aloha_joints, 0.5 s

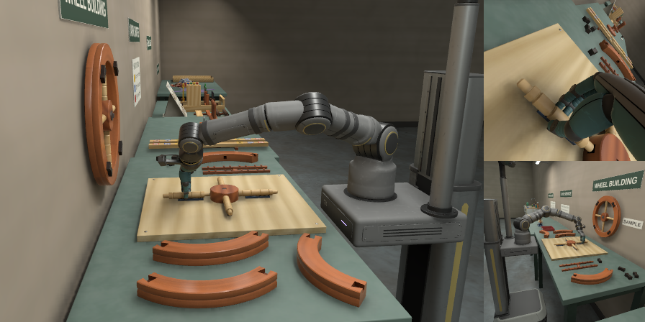R joints -33 65 -56 66 14 64 84, 590 -74 38, 1 1 -100, 1 -100 -1, 14, tips 13 25 104, 18 52 105, 4 52 105. Torso joints 523. Base. Camera 600 1163 463, -13 -96 -26, -99 13 1
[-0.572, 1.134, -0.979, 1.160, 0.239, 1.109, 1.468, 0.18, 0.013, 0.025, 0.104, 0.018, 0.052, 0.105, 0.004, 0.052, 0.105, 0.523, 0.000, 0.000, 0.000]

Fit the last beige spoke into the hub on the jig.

[-0.624, 1.095, -0.991, 1.268, 0.229, 1.062, 1.464, 0.00, 0.013, 0.035, 0.101, 0.017, 0.046, 0.104, 0.004, 0.048, 0.103, 0.523, 0.000, 0.000, 0.000]
